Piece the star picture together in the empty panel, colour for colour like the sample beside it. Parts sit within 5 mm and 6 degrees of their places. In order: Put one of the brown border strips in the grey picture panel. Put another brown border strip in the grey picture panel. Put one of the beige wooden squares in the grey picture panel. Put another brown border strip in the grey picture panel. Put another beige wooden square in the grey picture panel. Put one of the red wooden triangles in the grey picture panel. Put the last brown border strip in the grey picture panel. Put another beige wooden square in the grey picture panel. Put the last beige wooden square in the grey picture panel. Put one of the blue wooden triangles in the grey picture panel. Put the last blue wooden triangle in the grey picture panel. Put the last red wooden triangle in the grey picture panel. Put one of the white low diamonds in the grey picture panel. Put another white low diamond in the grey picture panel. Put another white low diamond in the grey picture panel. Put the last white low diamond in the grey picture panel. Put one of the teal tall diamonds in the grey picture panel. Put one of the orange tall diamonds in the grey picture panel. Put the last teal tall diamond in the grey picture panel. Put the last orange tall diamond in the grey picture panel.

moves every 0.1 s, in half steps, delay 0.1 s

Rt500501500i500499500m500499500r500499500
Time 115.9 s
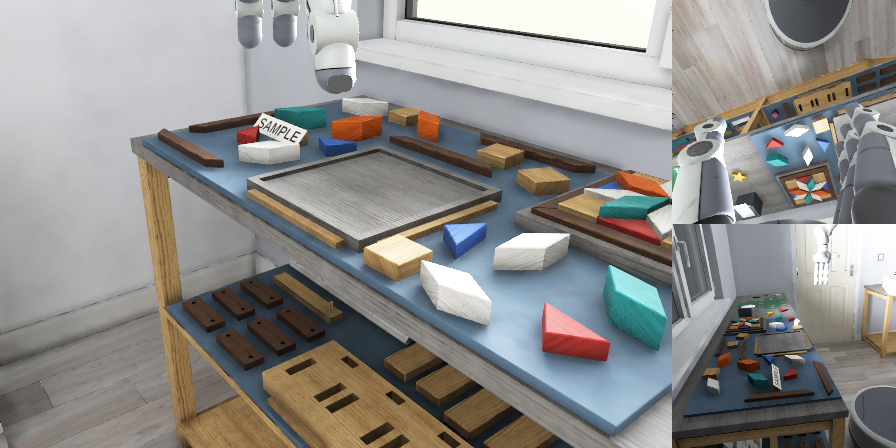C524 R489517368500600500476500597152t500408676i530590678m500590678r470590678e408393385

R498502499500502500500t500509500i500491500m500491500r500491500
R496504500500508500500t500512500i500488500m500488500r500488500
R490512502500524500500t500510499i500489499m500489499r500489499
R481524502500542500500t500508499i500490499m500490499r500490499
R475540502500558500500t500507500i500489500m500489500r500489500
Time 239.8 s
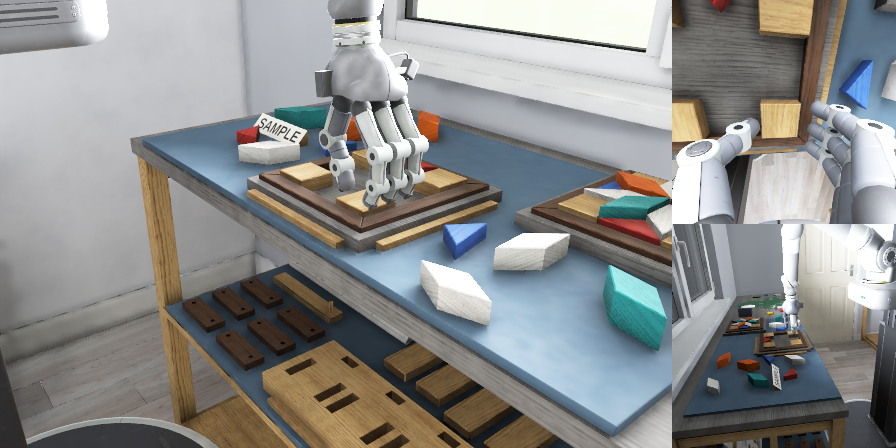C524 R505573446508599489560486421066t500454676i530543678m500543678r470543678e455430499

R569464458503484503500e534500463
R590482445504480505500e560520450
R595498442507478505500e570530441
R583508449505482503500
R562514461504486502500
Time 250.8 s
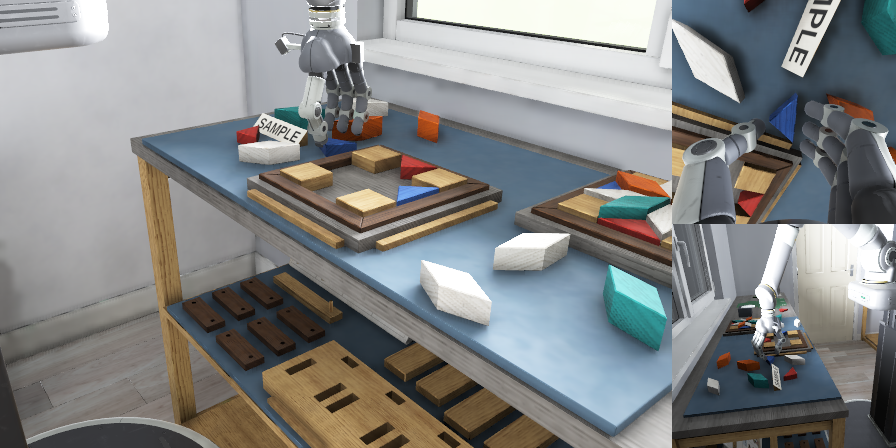C524 R493579521504600506552493585050t500462676i530536678m500536678r470536678e443424504

R500514500e508510504
R500508500e506504500
Re503502500
hold
hold
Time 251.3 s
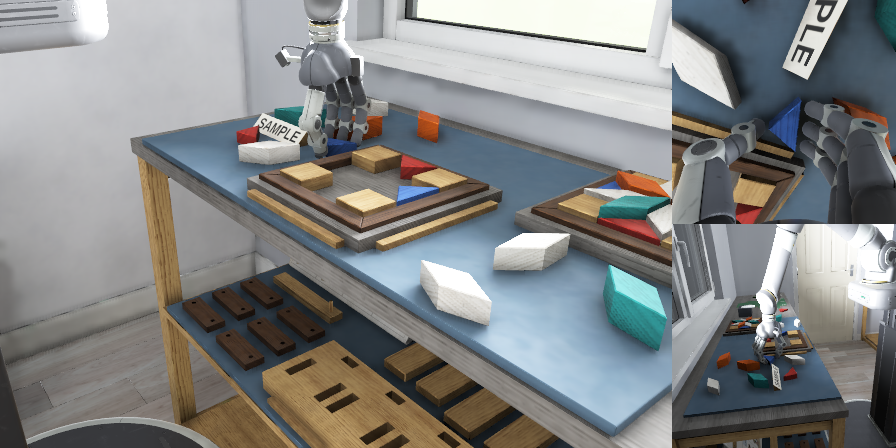C524 R493583521504600506552493585050t500462676i530536678m500536678r470536678e445427505

Rt500505500i500495500m500495500r500496500
hold
Ri500495500m500495500r500496500
Rt500505500i500495500m500495500r500496500
Ri500495500m500495500r500496500
Rt500499500i500495500m500495500r500496500
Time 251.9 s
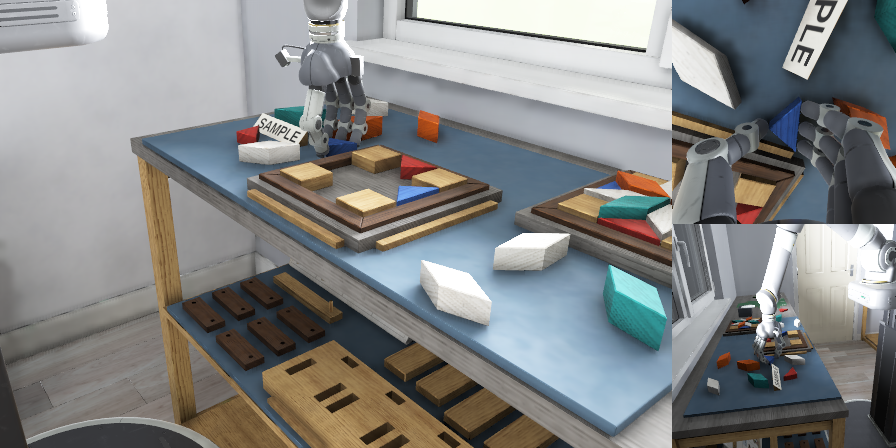C524 R493583521504600506552493585039t500467676i530530678m500530678r470531678e445427505

Rt500501500i500499500m500499500r500501500
Rt500507498i500498499m500498499r500499500
Rt500513497i500496499m500496499r500496499
Rt500516495i500493498m500493498r500493498
R500494500i500492498m500492498
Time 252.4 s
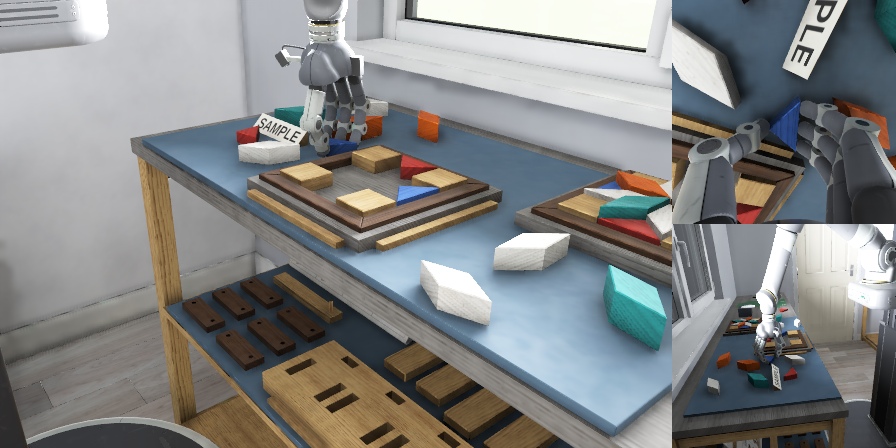C524 R493583521504600506552493585036t500469676i530528678m500529678r470529678e445427505

R500486500t500514496i500491498m500491498r500492499
R500466497500498500500r500492498
R499444493502494499500
R503434479502480499500
R505438459503460500500
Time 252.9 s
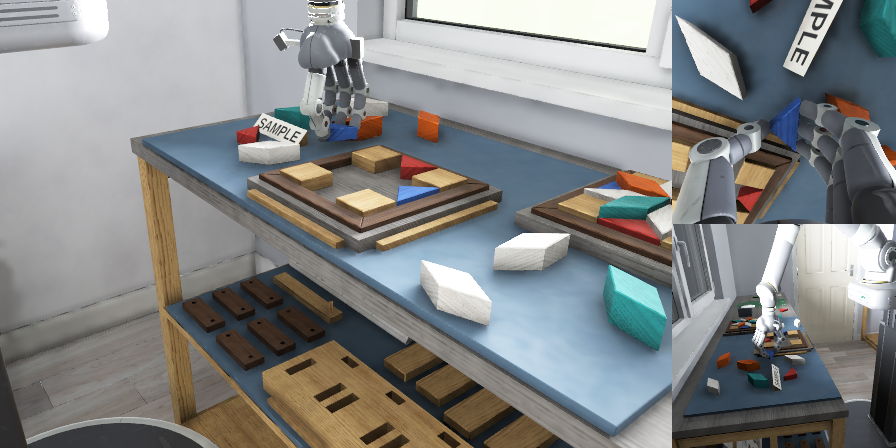C524 R493574520504600507548492587035t500469675i530528678m500528678r470529678e442421502

R506456442504446499500
R509474433507436499500e537466414
R509488430507432499500
R509498430506432500500
R509506430505434503500
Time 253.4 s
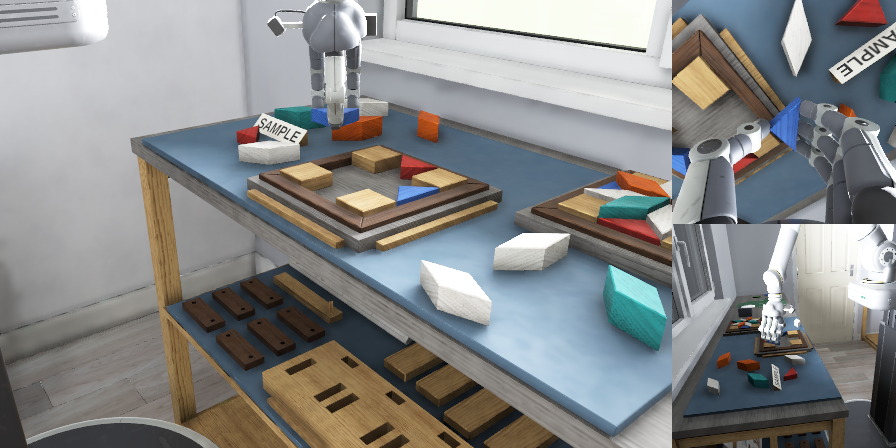C524 R495565503500599514494486599035t500469675i530528678m500528678r470529678e448410481

R510510434505436503500
R509514440507440502500
R507514452504454502500
R503512466503468503500
R501508483501482502500
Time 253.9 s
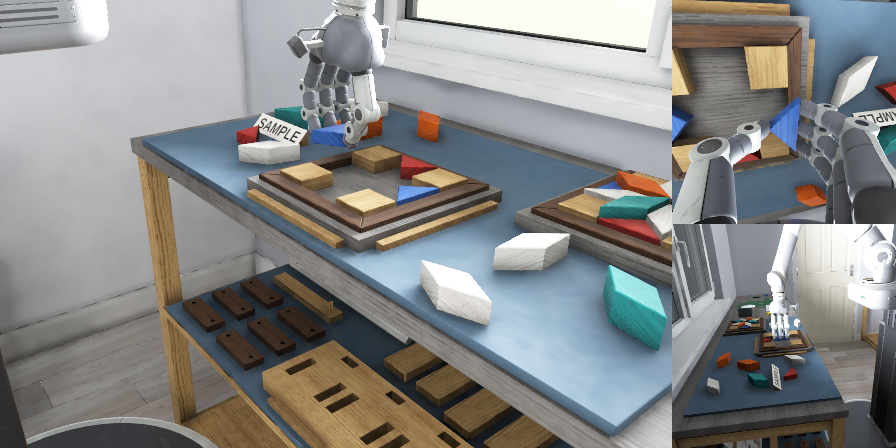C524 R497568487489598516443481580035t500469675i530528678m500528678r470529678e461412461

R502506493500492500500
R500504497
R499504498
R500502500
hold
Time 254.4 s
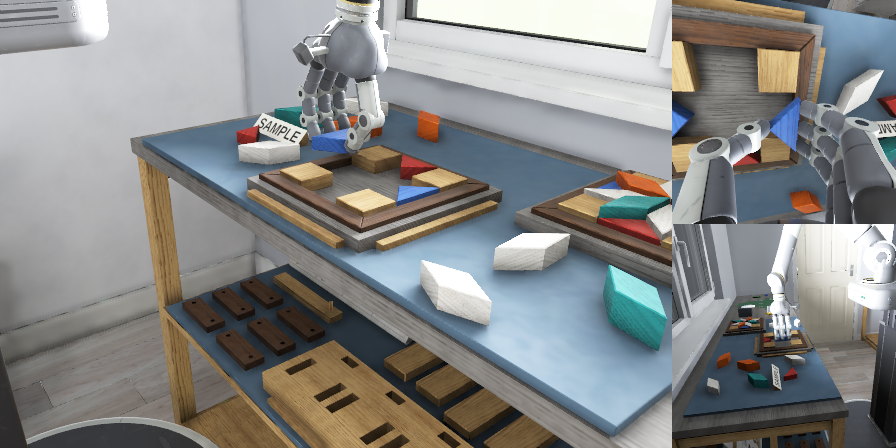C524 R497569486488598515440481578035t500469675i530528678m500528678r470529678e462413460

hold
R500508500501502502500
R502516499
R502520499
R500522500
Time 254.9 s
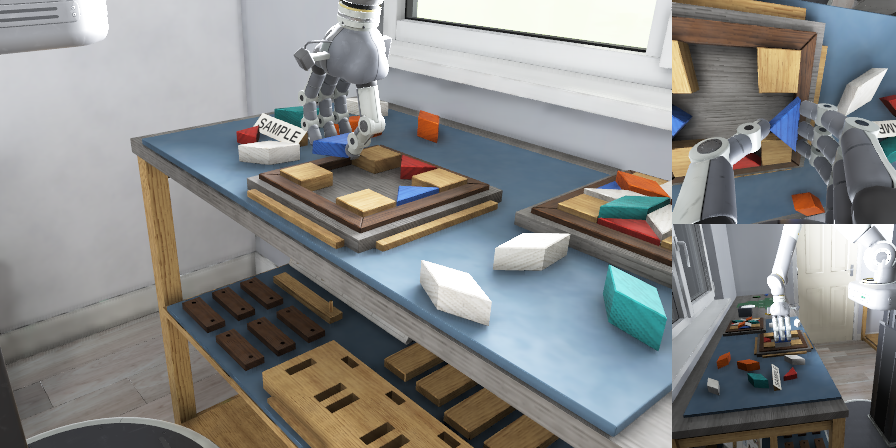C524 R497572486488598516441480578035t500469675i530528678m500528678r470529678e464415460

R498524501
R501522502
R500518503
R498514501
R498510501
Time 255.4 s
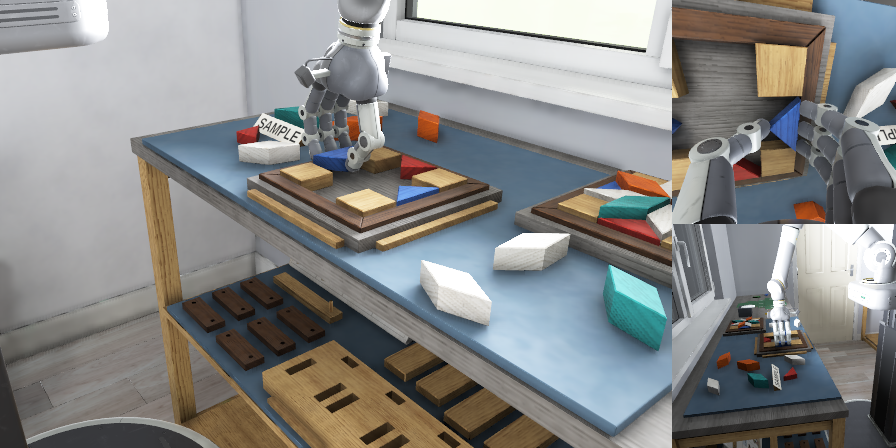C524 R497578486488598516441480578035t500469675i530528678m500528678r470529678e468419460

R498508501
R498504501
R498502501
Re500502506
hold
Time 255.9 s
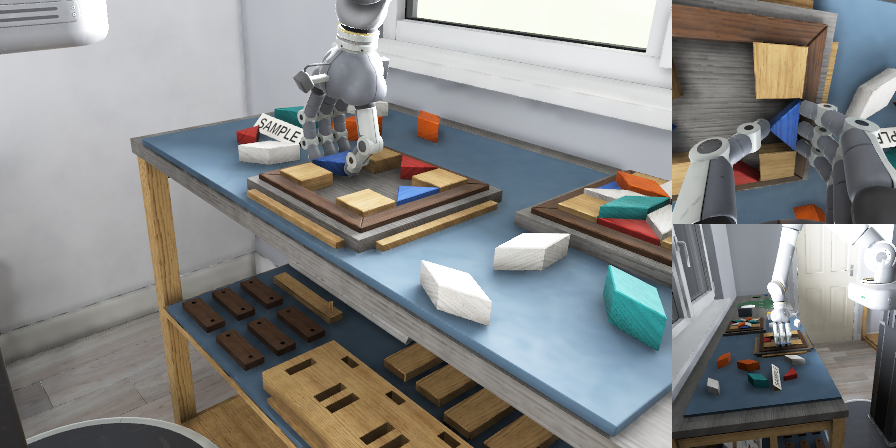C524 R497579486488598516441480578035t500469676i530527678m500528678r470529678e469420460

hold
Rt500511497i500494498m500494498r500495499
R498500501t500504499i500498499m500498499r500498499
R497500503t500499500i500501500m500501500r500501500
Rt500498500i500502500m500502500r500502500
R500500503t500497500i500503500m500503500r500503500
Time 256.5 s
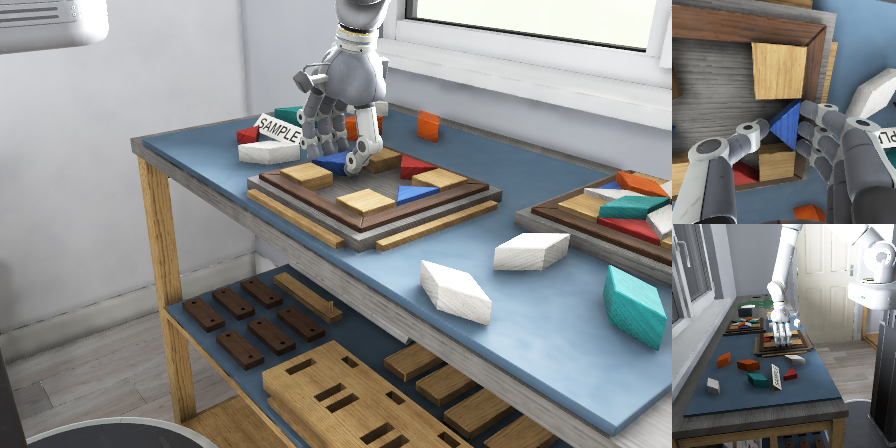C524 R497579487488598516441480578039t500467676i530529678m500529678r470530678e469420461

Rt500496500i500504500m500504500r500505500
Ri500506500m500505500
Ri500504500
R499498498t500498500i500503500m500503500r500502500
R500490500t500498500
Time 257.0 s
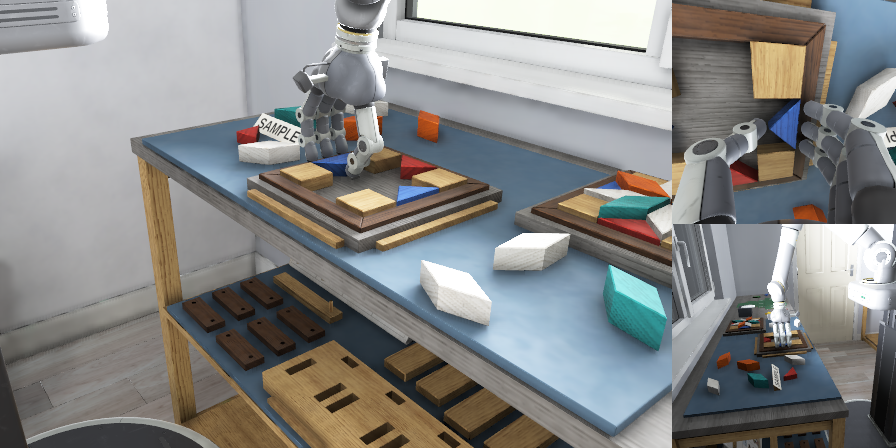C524 R497579487488598516441480578048t500463676i530535678m500535678r470534678e469420461

R498478501500502500500
R494458505500508500500
R488444513500518500500
R473450530497536500500
R459464545497554500500
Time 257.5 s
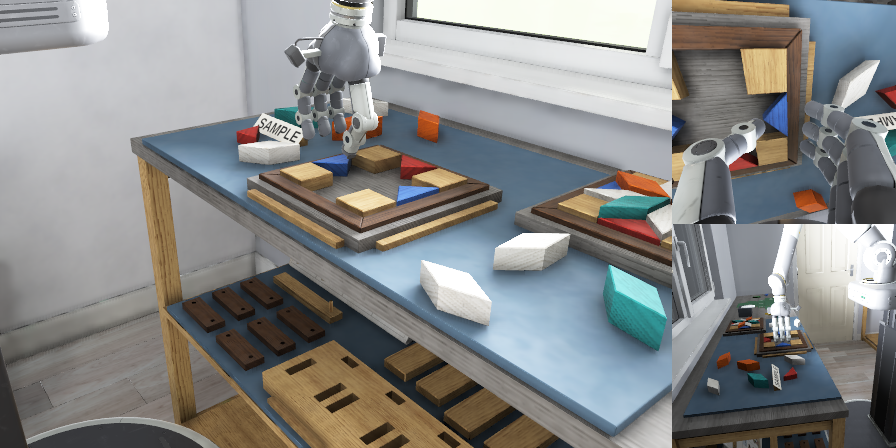C524 R493568490491598517454480587051t500462676i530536678m500536678r470535678e459411463

R451476557496568498500e437468553
R446482561496574498500e432472565
R450488558496568501500
R453490553496562501500
R457494549496560501500
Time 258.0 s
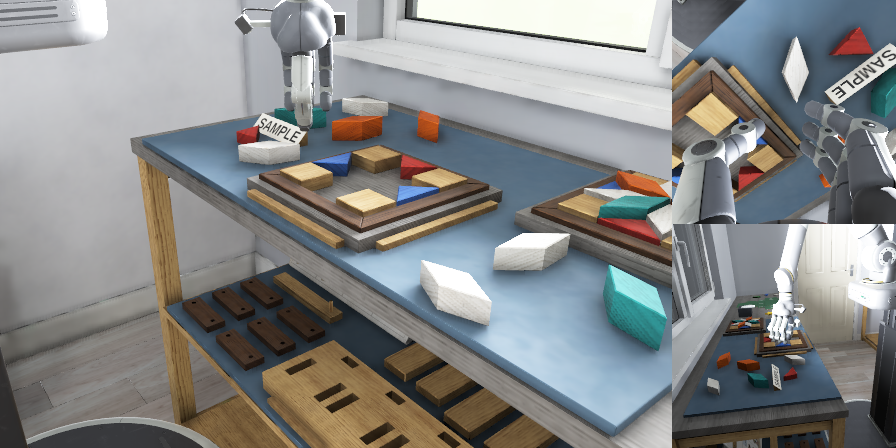C524 R482564504501599516509484598051t500462676i530536678m500536678r470536678e446405475

R459496548497556500500
R461498546498554501500
R462500545497556503500e445504546
R460502546497556503500e448506544
R460504549498556501500e444510545
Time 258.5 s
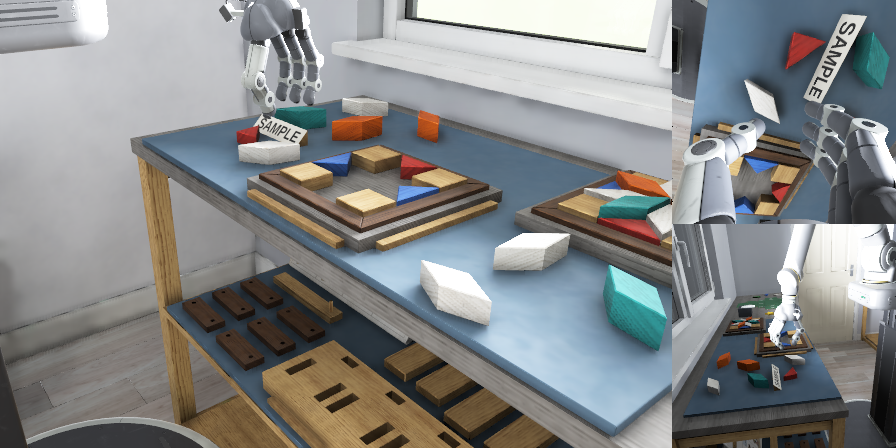C524 R471563517507599510559487580051t500462676i530536678m500536678r470536678e429405490

R460506549498558501500e439516549
R459508548497558503500
R457510549498560504500
R456512553498564504500
R459512550500558503500
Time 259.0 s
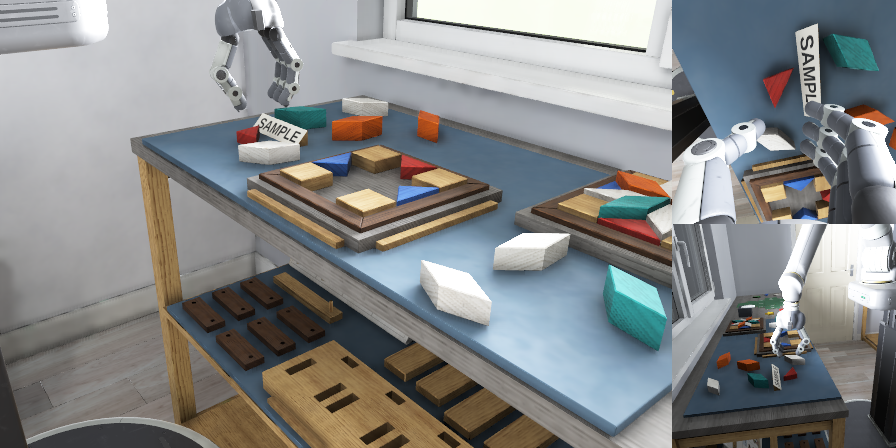C524 R459565530508600504593491536051t500462676i530536678m500536678r470536678e411410505

R467512541500546503500
R479510525501532502500
R492506512500516500500
R497502505500506500500
hold
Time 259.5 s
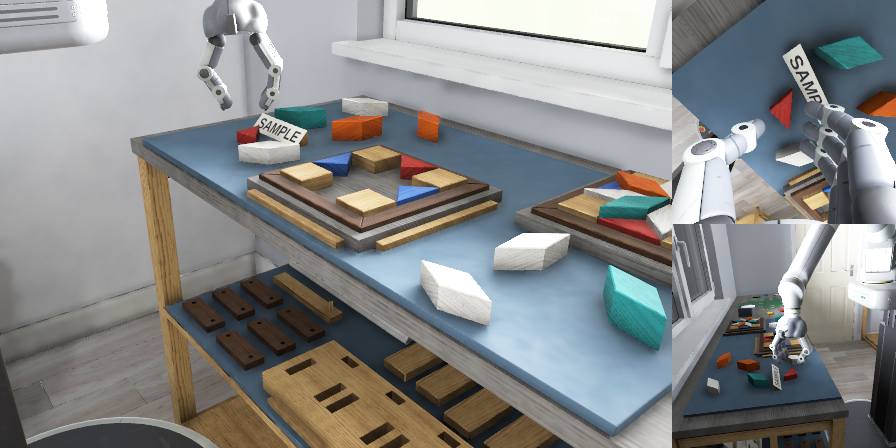C524 R453568538508600500600492504051t500462676i530536678m500536678r470536678e397417514

hold
hold
hold
hold
R500506500
R499516498
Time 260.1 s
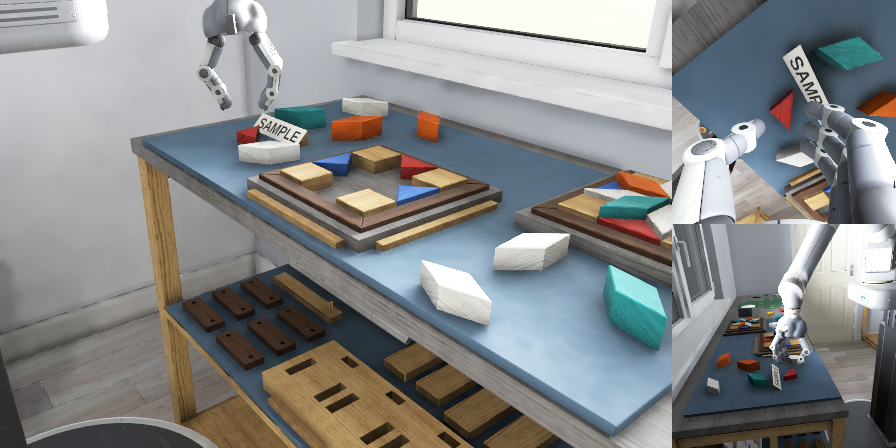C524 R453568538508600500600492504051t500462676i530536678m500536678r470536678e397417514

R499530498
R502542499
R503546500
R500542500
R498534501
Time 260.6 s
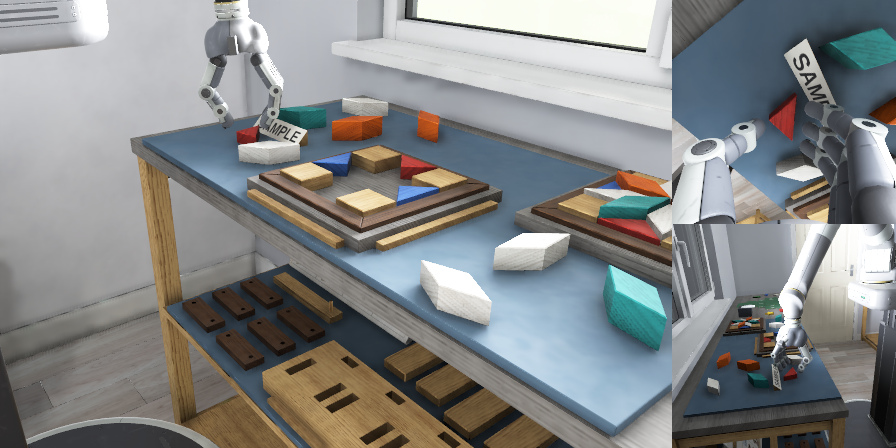C524 R453578538508600500600492504051t500462676i530536678m500536678r470536678e401423518

R499526498
R499516498
R502506499
hold
R500500500
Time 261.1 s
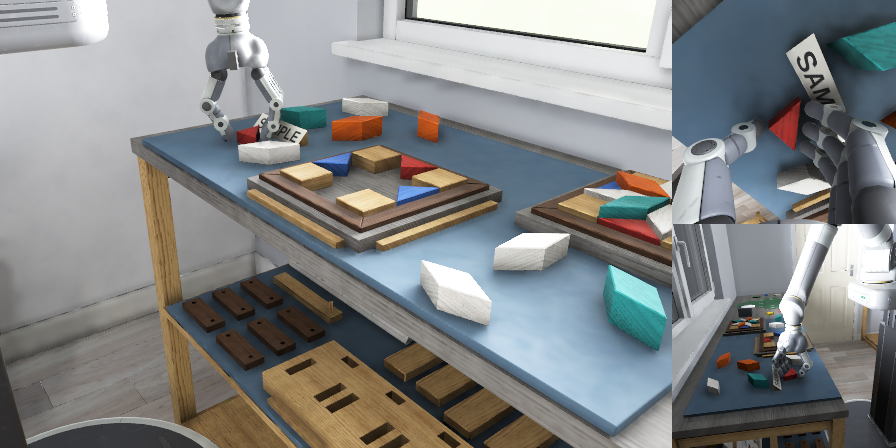C524 R453583538508600500600492504051t500462676i530536678m500536678r470536678e405426520

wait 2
Rt500504500i500495500m500496500r500496500
Rt500505500m500495500
Rt500505500i500494500m500495500r500496500
Rt500505500i500494500m500495500r500496500
Rt500505500i500494500m500495500r500496500
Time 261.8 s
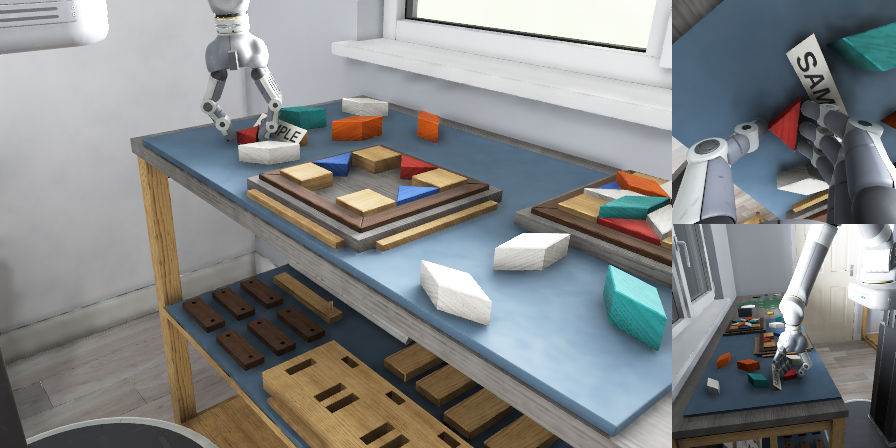C524 R453583538508600500600492504041t500466676i530530678m500531678r470531678e405426520

Rt500501500i500494500m500495500r500496500
Rt500502499i500498499m500499499r500499500
Rt500508498i500496499m500497499r500497500
Rt500515496i500494498m500495499r500495499
Rt500516495i500493497m500493498r500494498
R500498500i500492498m500492498r500493498
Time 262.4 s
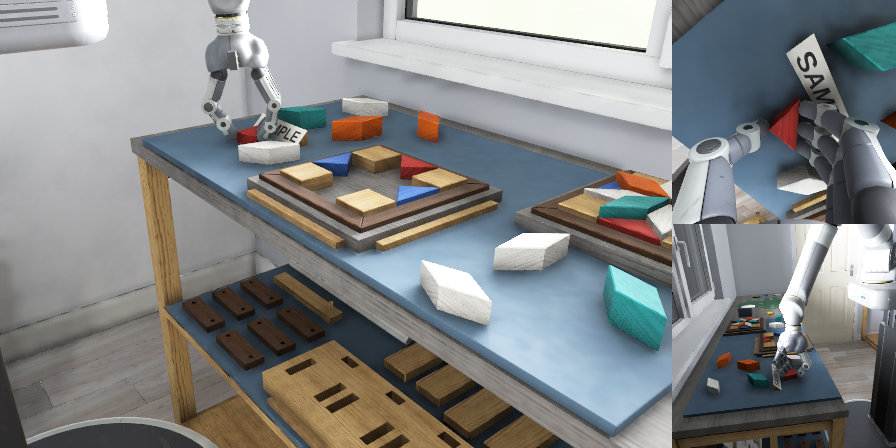C524 R453583538508600500600492504036t500468676i530527678m500528678r470529678e405426520

R500490500t500515496i500491498r500492498
R502476499500502500500
R504450492500506500500
R509432482500516500500
R519436463500536500500e464468476
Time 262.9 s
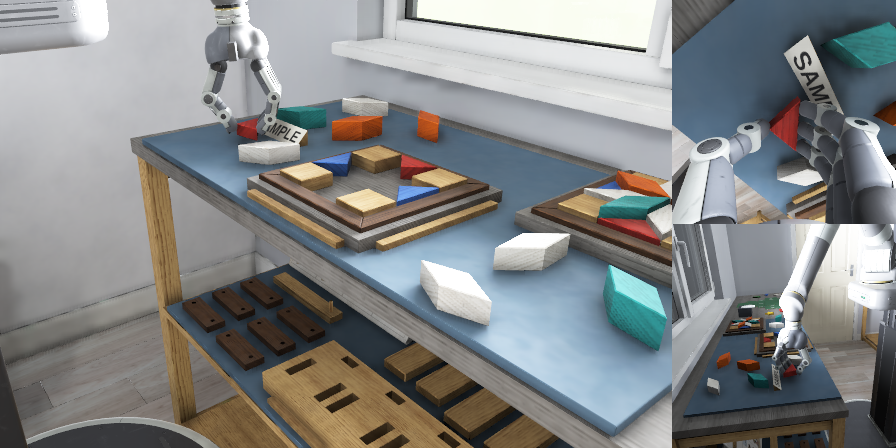C524 R453577537508600500600492502036t500469676i530527678m500528678r470529678e402422518

R531452440499554498500
R539470428497568497500
R544482419497576497500
R544488416497578497500
R544492416497578497500
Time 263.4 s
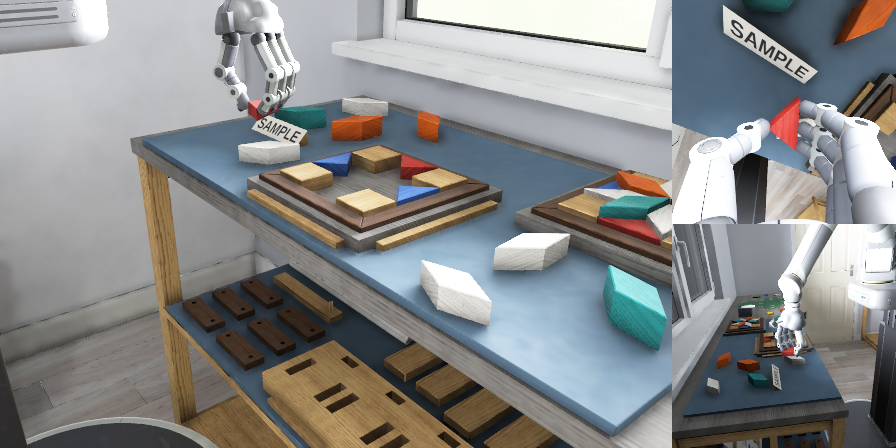C524 R461565521508600496587491452036t500469676i530527678m500528678r470529678e397417514

R545494417496578495500
R545496417495578497500e517538530
R544500419494578500500e529542531
R545502417496578498500e544544528
R546504415496578498500e555546525
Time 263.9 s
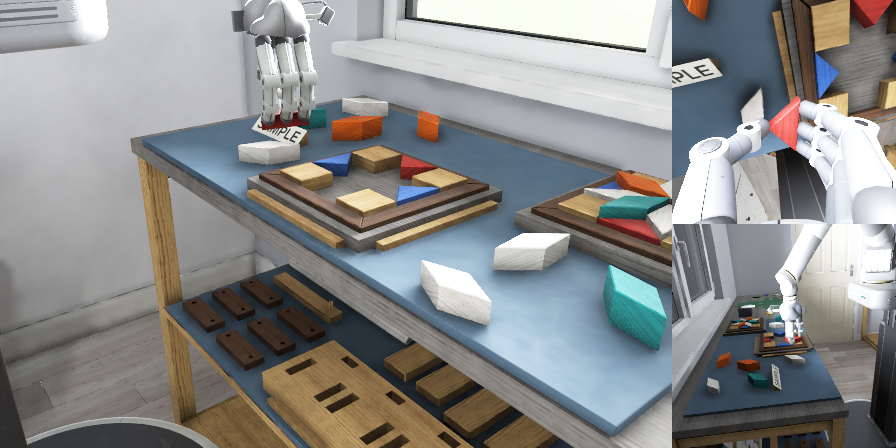C524 R473563498504599487530487406036t500469676i530527678m500528678r470529678e402425520

R546506415496578501500e568550521
R544510416496576501500
R545512417496576501500
R544512419496574501500
R540514427496568501500
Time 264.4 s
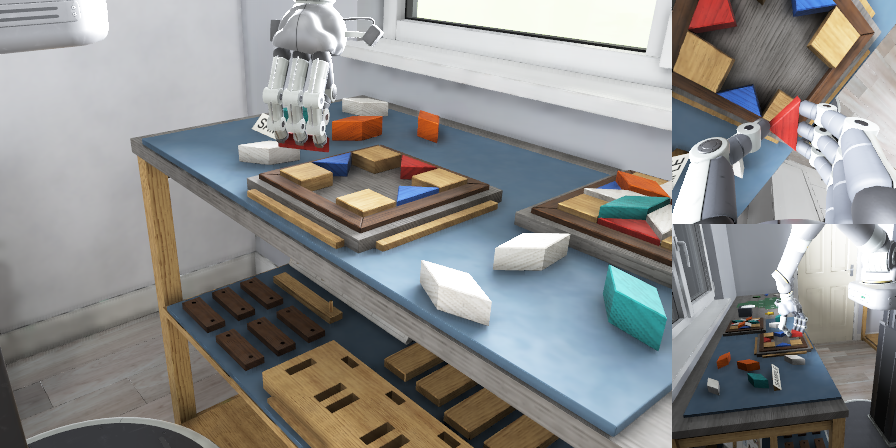C524 R486566475493599485458483411036t500469676i530527678m500528678r470529678e422438524

R532514439498554501500
R522510455498538501500
R514506473500522500500
R507504489499510498500
R502504499499504498500
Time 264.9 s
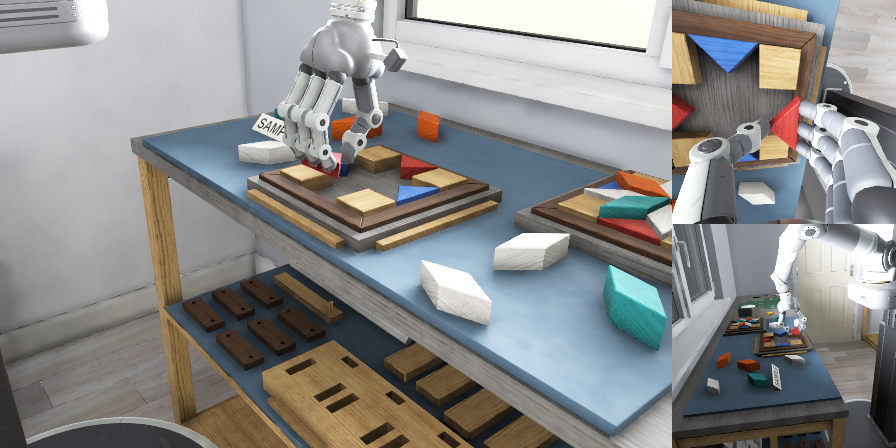C524 R493569460485598488423481439036t500469676i530527678m500528678r470529678e439448521

R500504500
hold
hold
hold
R500508500498502501500
